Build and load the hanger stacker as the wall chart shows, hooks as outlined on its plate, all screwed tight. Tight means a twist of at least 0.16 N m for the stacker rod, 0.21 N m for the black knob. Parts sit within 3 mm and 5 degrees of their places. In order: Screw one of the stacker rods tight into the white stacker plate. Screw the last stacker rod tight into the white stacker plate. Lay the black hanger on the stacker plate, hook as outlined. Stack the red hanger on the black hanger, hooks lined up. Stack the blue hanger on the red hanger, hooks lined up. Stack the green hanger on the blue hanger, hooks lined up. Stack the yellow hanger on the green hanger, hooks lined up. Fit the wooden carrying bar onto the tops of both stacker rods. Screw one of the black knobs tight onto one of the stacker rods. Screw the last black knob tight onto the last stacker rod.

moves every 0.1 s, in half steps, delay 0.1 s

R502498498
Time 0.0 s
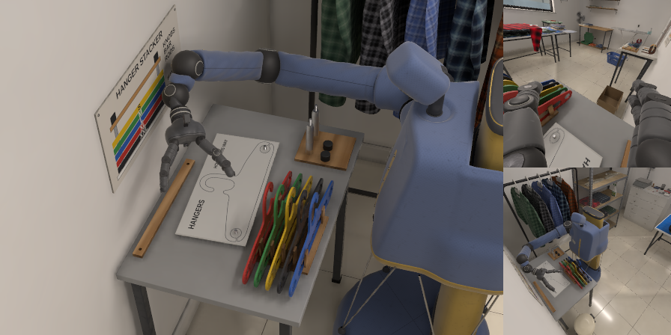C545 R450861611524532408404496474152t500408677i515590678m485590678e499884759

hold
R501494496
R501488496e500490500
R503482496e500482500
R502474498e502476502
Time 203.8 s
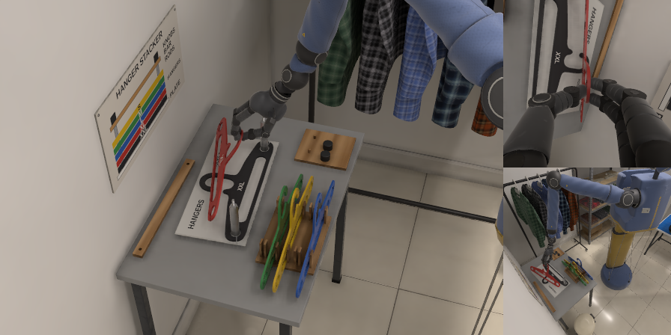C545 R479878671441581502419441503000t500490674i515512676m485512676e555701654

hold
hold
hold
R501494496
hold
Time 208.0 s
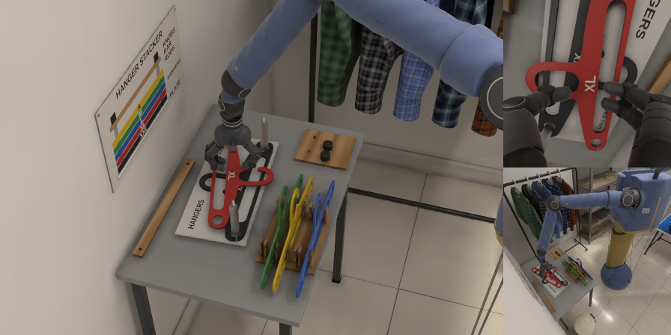C545 R470913671498600499400498504049t500463662i515534661m485534661e537734648

R498506500502500498500t500500497i500501500
hold
hold
hold
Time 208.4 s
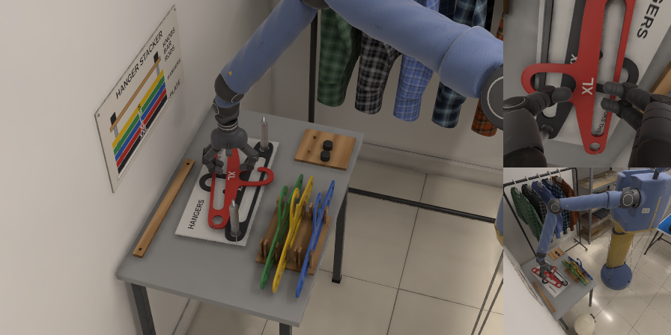C545 R469915671500600500400500504048t500464659i515534661m485534660e535739647

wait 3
R504496501
hold
R504496501
hold
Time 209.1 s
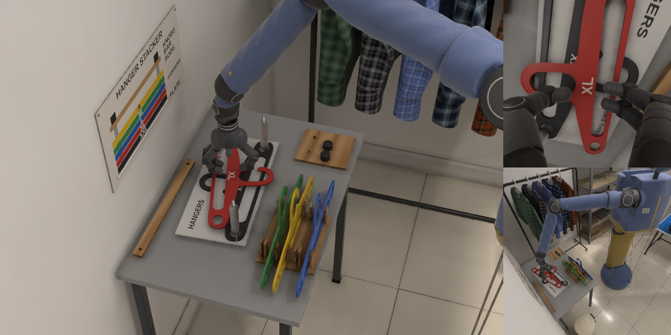C545 R469915671500600500400500504048t500464659i515534661m485534660e535739647

hold
R504510499
R506522499
R504526499
R504524499
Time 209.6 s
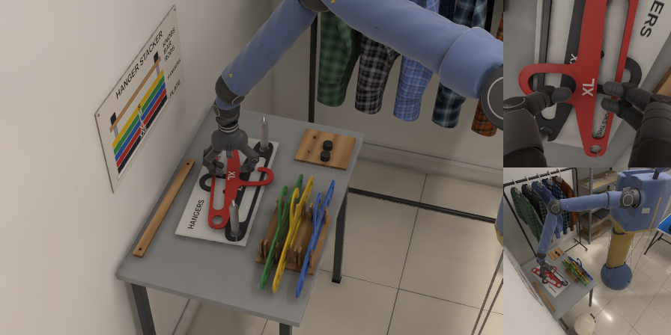C545 R469918671500600500400500504048t500464659i515534661m485534660e534741646

R504516499
R502508500
R502502498
hold
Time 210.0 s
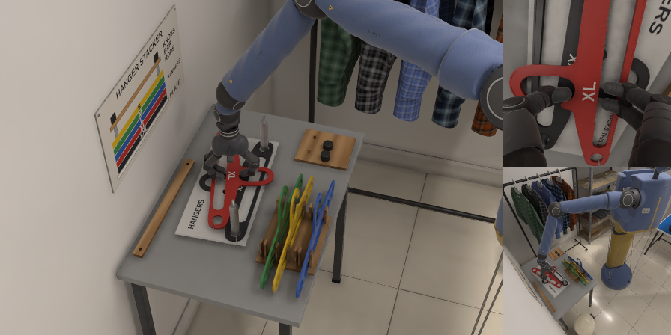C545 R469922671500600500400500504048t500464659i515534661m485534660e533745645

hold
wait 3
R502498500
hold
hold
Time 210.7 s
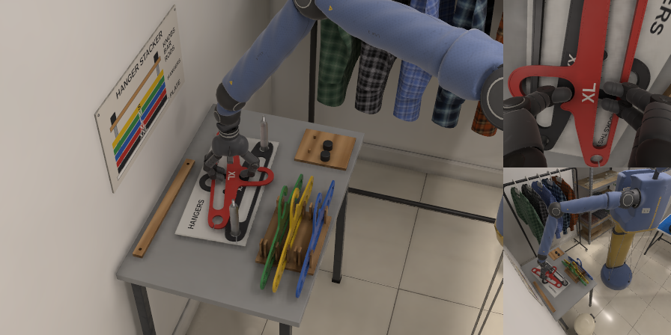C545 R469923671500600500400500504048t500464659i515534661m485534660e533745645

R504498499
hold
hold
R502498500m500501501
hold
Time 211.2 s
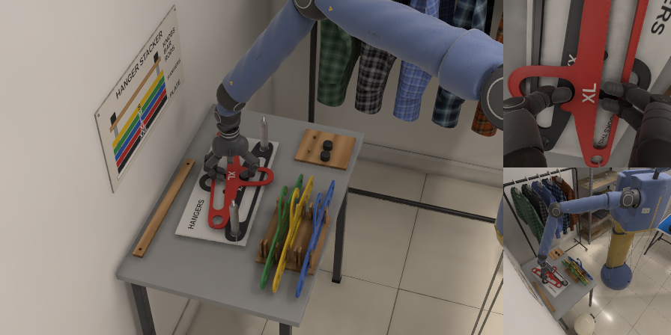C545 R469923671500600500400500504048t500464659i515534661m485534660e533745645

Rt500504499i500496499m500496500
Rm500495500
Rt500504500m500495500
Rt500506500i500495500m500495500
Ri500495500m500495500
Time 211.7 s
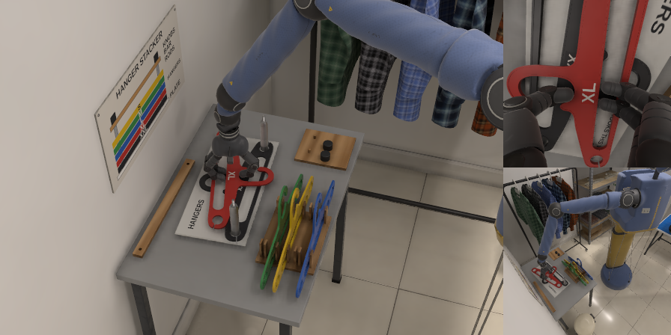C545 R469923671500600500400500504041t500467658i515531660m485530660e533745645

Rt500499500i500495500m500499500
Rt500500499i500499499m500499499
Rt500503498i500499499m500498499
R502496498
R502488498t500504499m500497499
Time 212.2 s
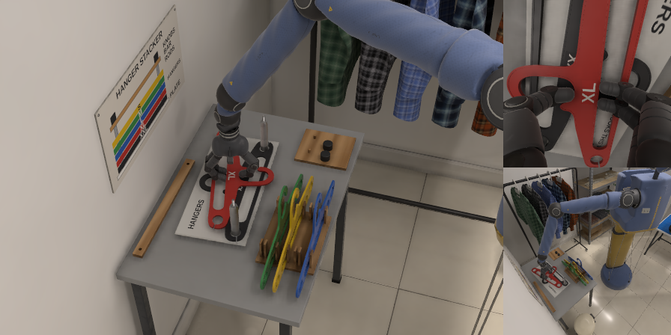C545 R469923671500600500400500504037t500469658i515528660m485528660e533745645

R502480500i500498499
R502468500i500497499
R502452500t500503499m500496499
R502420500t500504499i500497499
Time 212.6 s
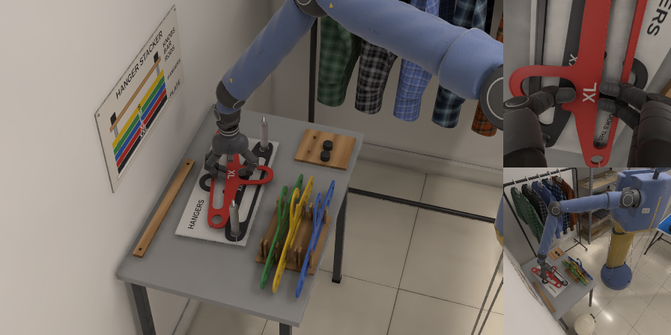C545 R469920671500600500400500504035t500470658i515528660m485528660e534742646

R504394501t500505498i500496499
R504378503t500506498m500495499
R506376501498496500500i500495499
R516392504498480498500i500495498m500494498
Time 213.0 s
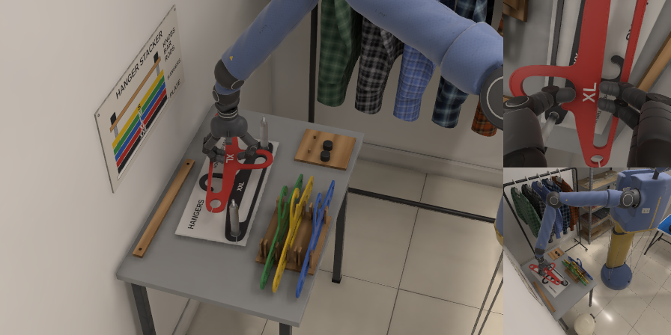C545 R469900671499600501400499504035t500470659i515528660m485528660e539726650

R529416512501464496500
R538454514501446496500
R544482517501434494500
R543498512499428494500
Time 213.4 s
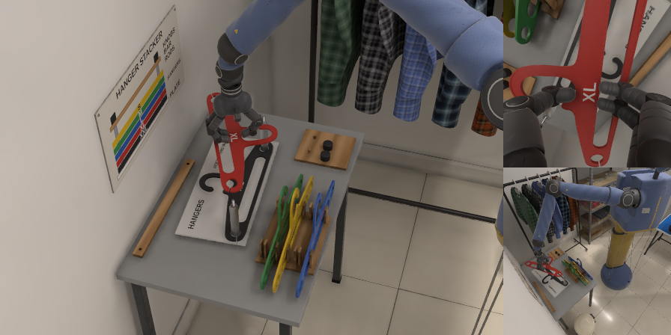C545 R474882673501600501402501478035t500470659i515528660m485528660e545710651

R536498505499428496500
R529498498498430498500
R521498493498430498500
R512496488498428498500
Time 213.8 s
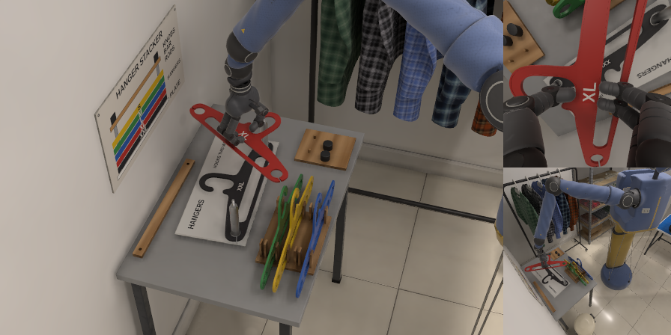C545 R482883675503600502427503432035t500470659i515528660m485528660e543705648

R505496482498428500500
R497496477496428501500
R494496475496428501500
R490496474498428502500
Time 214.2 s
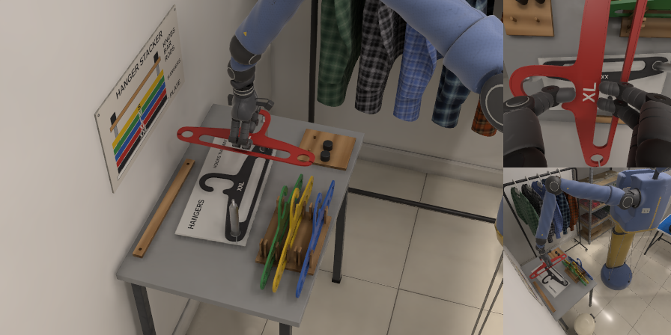C545 R483883671503600502473502404035t500470659i515528660m485528660e541703645

R488498474498428502500
R485496476498428502500
R485496476498428502500
R489494480498428502500
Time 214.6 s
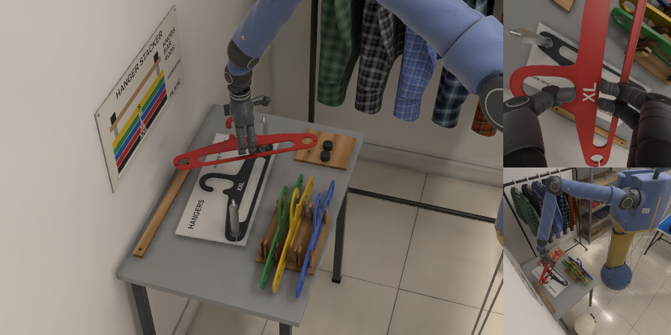C545 R479883666501600501526501404035t500470659i515528660m485528660e537702642

R490494484498430502500
R492494489498430500500
R493494491500430500500
R497494495500430502500
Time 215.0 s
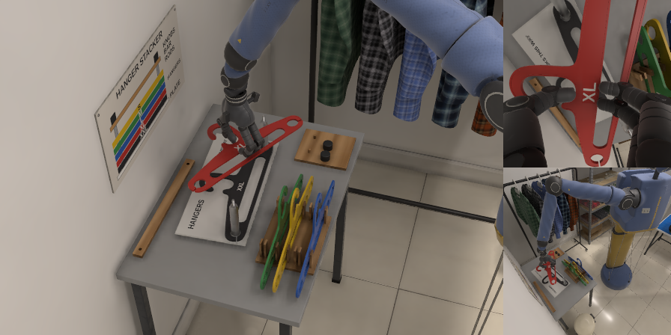C545 R476882662500600500572500431035t500470659i515528660m485528660e534701638

R498496498500436502500
R500506500500452500500
R500516498500470500500
R502514500500486500500
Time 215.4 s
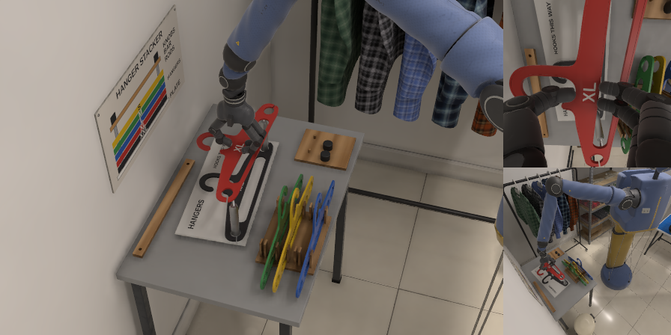C545 R475883661500600500595500470035t500470659i515528660m485528660e530700635

R504504501
R504498499
R505496497500500500500
hold
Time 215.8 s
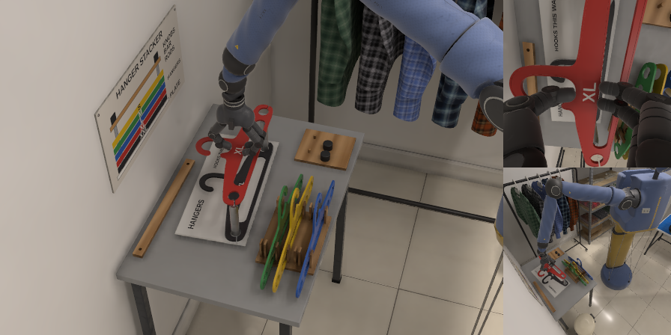C545 R475885661500600500597500476035t500470659i515528660m485528660e530702635

hold
R500508498
R499522496
R501530496
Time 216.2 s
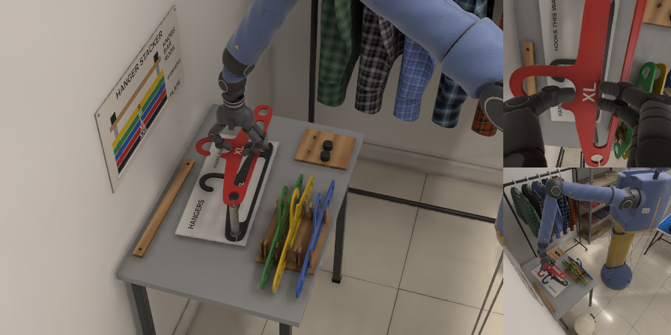C545 R475886661500600500597500476035t500470659i515528660m485528660e529703635

R502530500
R504532501
R502534498
R502548498
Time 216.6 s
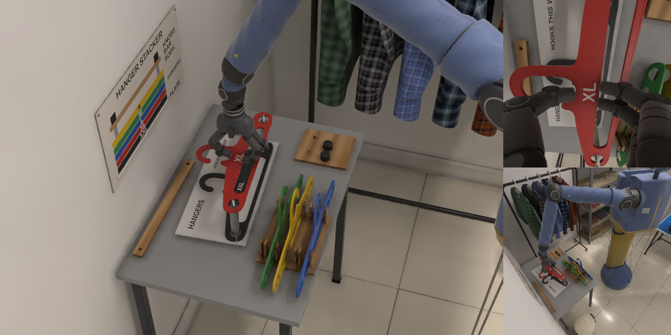C545 R475894661501600500597499476035t500470659i515528660m485528660e529710637

R504566499
R504580499
R502580500
R504568501
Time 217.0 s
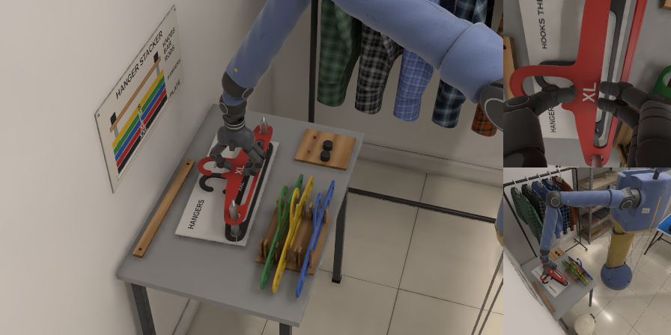C545 R475908660501600500597499476035t500470659i515528660m485528660e529724640

R502550498500500502500
R504532499
R504518499
R502506498
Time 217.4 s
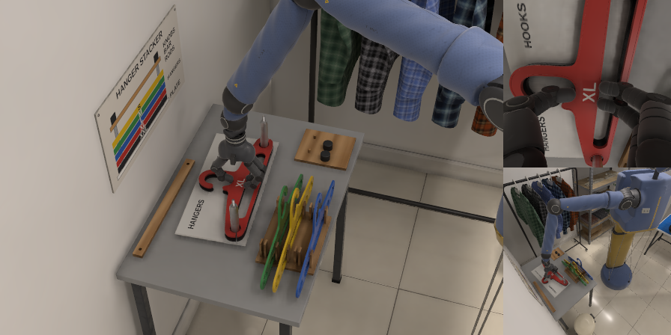C545 R475920661501600499597499476035t500470659i515528660m485528660e530737642

R500500498
hold
hold
R504496501
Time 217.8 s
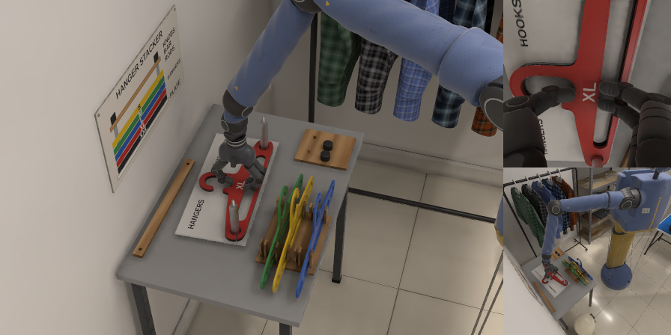C545 R475922660500600500597500476035t500470659i515528660m485528660e530738643

hold
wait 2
R502496502
hold
R504496503
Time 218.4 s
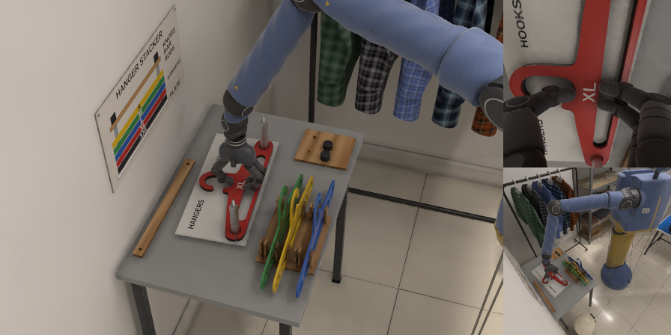C545 R475922661500600500597500476035t500470659i515528660m485528660e530738643

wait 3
Rt500503499i500497499m500497499
Rt500499500i500499500m500499500
Rt500498500i500502500m500502500
Rt500497500i500503500m500503500
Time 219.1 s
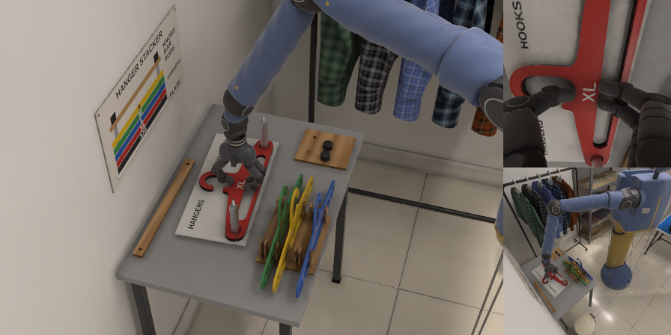C545 R475922661500600500597500476035t500470659i515527660m485527660e530738643

Rt500495500i500506500m500507500
Ri500505500
hold
hold
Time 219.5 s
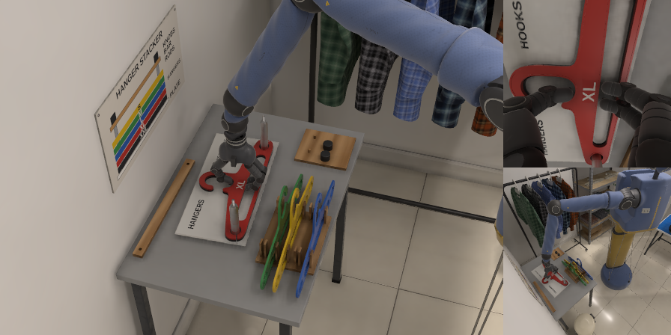C545 R475922661500600500597500476045t500465659i515532660m485533661e530738643

R502486500
R502468500
R502456500
R504456499
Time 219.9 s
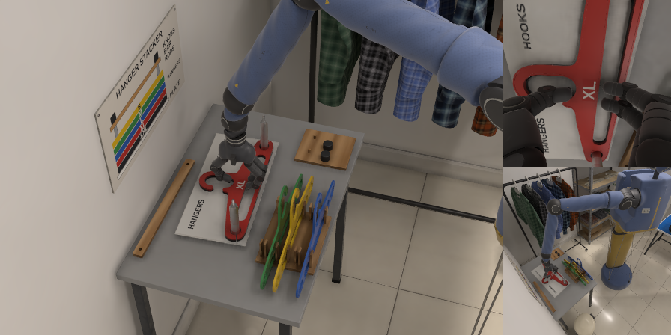C545 R474919661500600500597500476047t500465659i515534660m485534661e530735642

R504468499
R504484499
hold
hold
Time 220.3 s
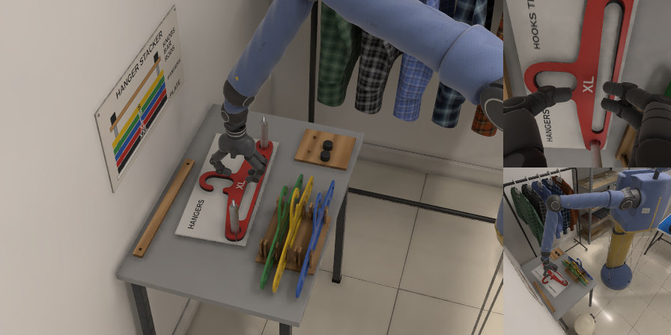C545 R475913661500600500597500476047t500465659i515534660m485534661e529729641

Rt500504505i500492504m500492504
Rt500512505
Rt500512505i500492504m500492504
Rt500515501i500492503m500492503
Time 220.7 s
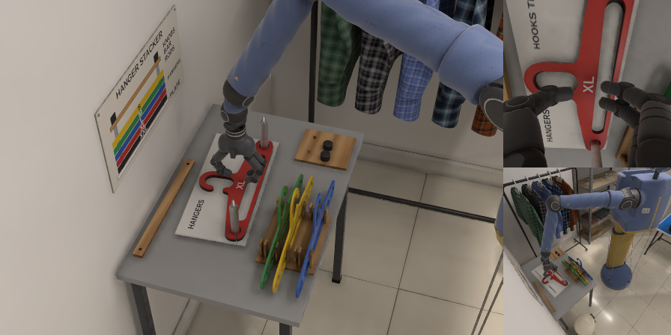C545 R475913661500600500597500476038t500469663i515529663m485529664e529729641

R502496500t500516499i500492503m500492503
Rt500517498i500492503m500492503
Rt500512499i500492502m500492502
Rt500506500i500492502m500492502
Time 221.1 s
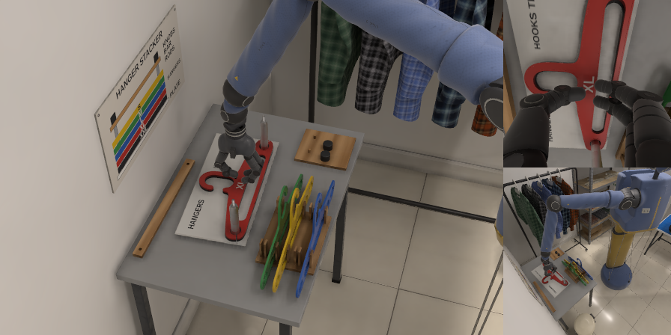C545 R475913661500600500597500476009t500489664i515520667m485521668e529729641

Rt500502502i500492502m500492502
Rt500500503i500492502m500492502
Rt500499503i500494502m500494502
Ri500498503m500498503
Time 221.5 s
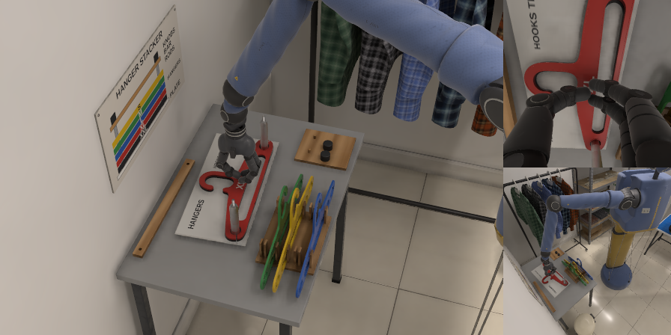C545 R475913661500600500597500476000t500494665i515511670m485511671e529729641

R504496499502502502500t500498503i500502504m500501504
R513490494507514509500t500496505i500504504m500503504
R522482485512530518500t500495506i500505504m500505504
R532474476514546526500t500494505i500504503
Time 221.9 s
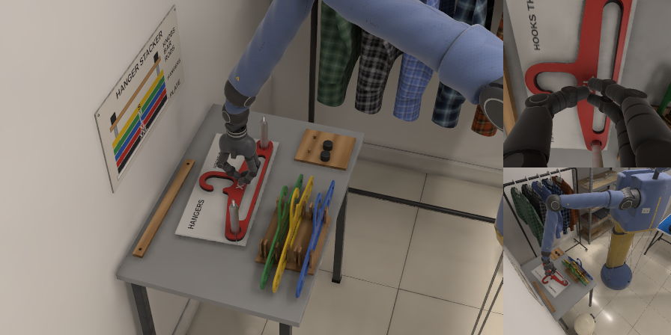C545 R475913661498600502596503472000t500492670i515511675m485511675e529727641

R537468471513558532500t500494505
R539466469509564534500t500496503
R539464471503568533500
R536460473496568530500
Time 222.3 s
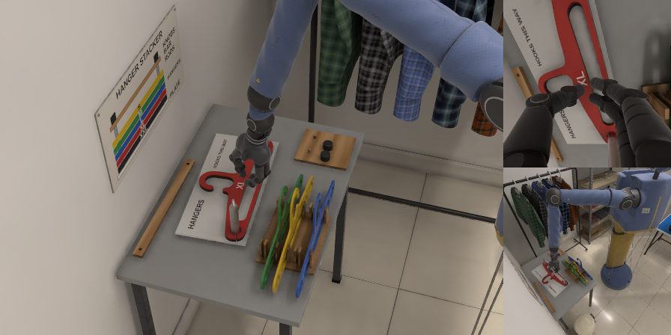C545 R482907655479597516574526438008t500484677i515514678m485514678e530716639

R532458472490566529500
R528452472484566528500
R526448474478566525500
R524444475472566522500
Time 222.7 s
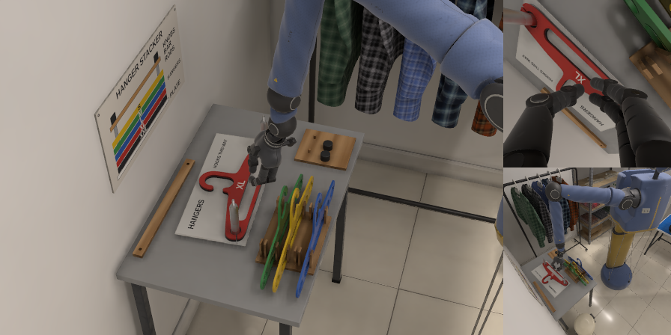C545 R488898650469592522528532409008t500484677i515515678m485514678e532708639

R524440473469566520500
R522440473467564515500
R522438471464564511500
R523438467463566507500
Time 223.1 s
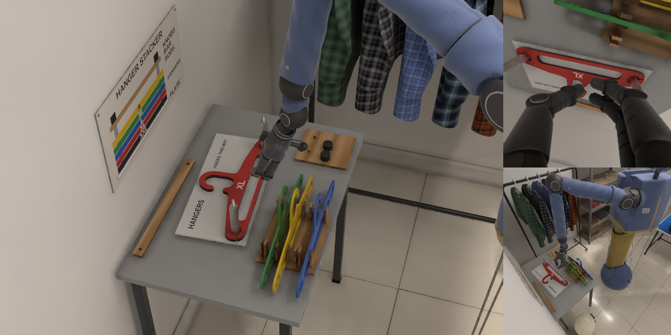C545 R493886644465592519478511403008t500484677i515515678m485514678e537696639

R526440463463566503500
R532446458466566499500
R540450451466566497500
R549456443469568493500
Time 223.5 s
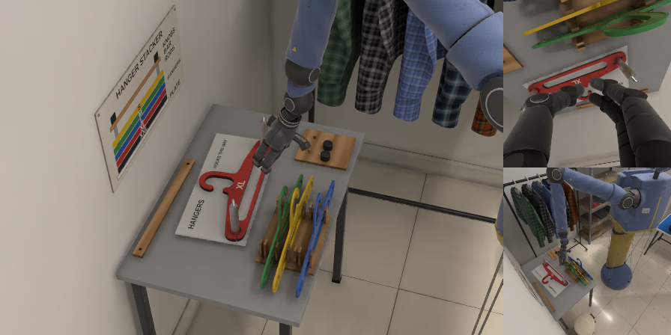C545 R498874636469595510435487425008t500484677i515515678m485514678e544683639

R556462437473570490500
R565470433478570487500
R570474425482570485500
R577480418486570484500
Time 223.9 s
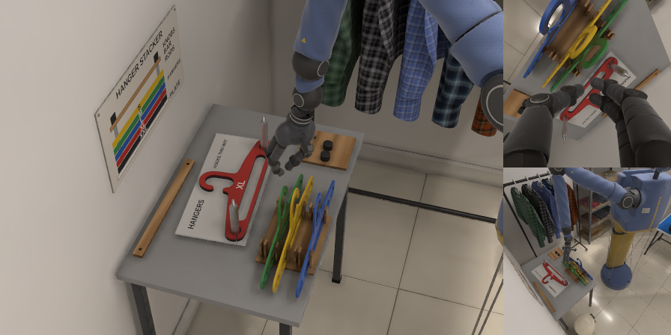C545 R510866623479598504406481471008t500484677i515515678m485514678e551676640

R578486421489566480500
R567498431491556478500
R550510449493542481500
R530526472494522487500
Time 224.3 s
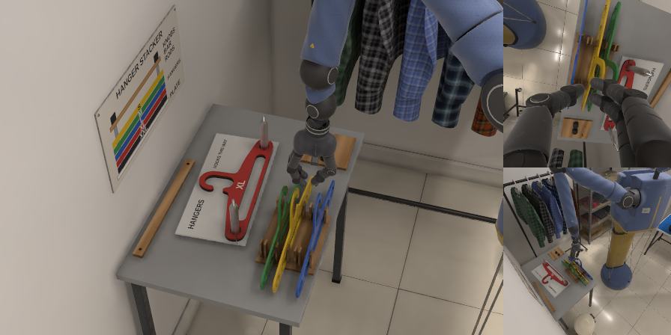C545 R526864607493600502402493519008t500484677i515515678m485514678e552675640

R516532488497510493500
R507522497
R502506498500500498500
hold
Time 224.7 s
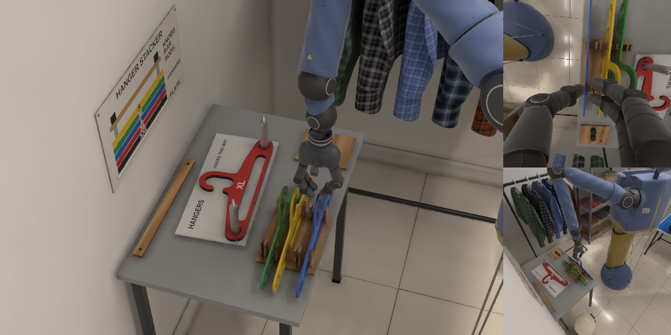C545 R530869603499600500405499530008t500484677i515515678m485514678e548682641

hold
hold
hold
hold
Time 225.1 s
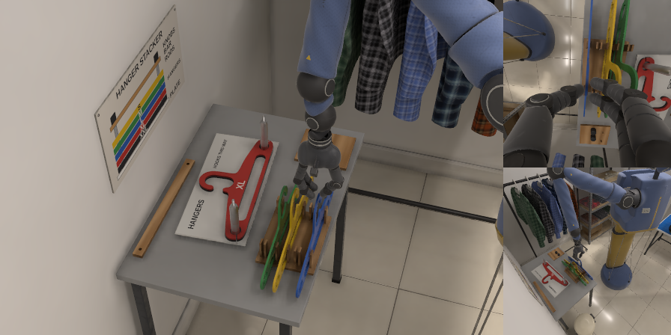C545 R530869603500600500404500530008t500484677i515515678m485514678e548682641

hold
R504500499
R504504499
R502508498
R502510500
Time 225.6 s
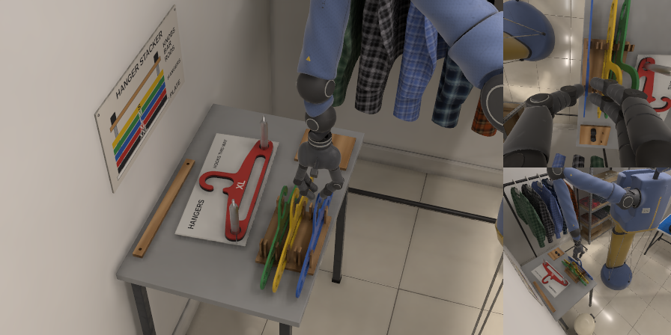C545 R530870603500600500404500530008t500484677i515515678m485514678e548683642

R502510500
R502508500500500502500
R504508499
R504508499
